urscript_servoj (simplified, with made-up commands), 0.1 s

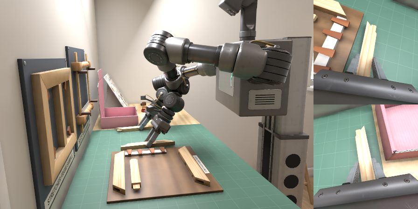R joints 70 51 -86 128 -62 -51 -41, 515 -249 19, 63 14 -77, 21 -98 0, 35. L joints 104 -20 -126 111 -75 -23 55, 469 8 19, 56 12 -82, 21 -98 0, 35. Torso joints 703. Base. Camera 434 1032 388, -1 -98 -19, -100 1 -3
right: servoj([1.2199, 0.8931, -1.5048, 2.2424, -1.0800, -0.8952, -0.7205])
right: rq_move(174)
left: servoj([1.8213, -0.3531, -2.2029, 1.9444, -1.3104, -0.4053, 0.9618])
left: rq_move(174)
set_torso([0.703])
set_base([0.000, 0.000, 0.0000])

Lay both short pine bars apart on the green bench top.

right: servoj([1.2121, 0.8976, -1.5032, 2.2418, -1.0679, -0.8968, -0.7320])
right: rq_move(151)
left: servoj([1.8210, -0.3536, -2.2030, 1.9419, -1.3099, -0.4036, 0.9597])
left: rq_move(139)
set_base([0.000, 0.000, 0.0001])
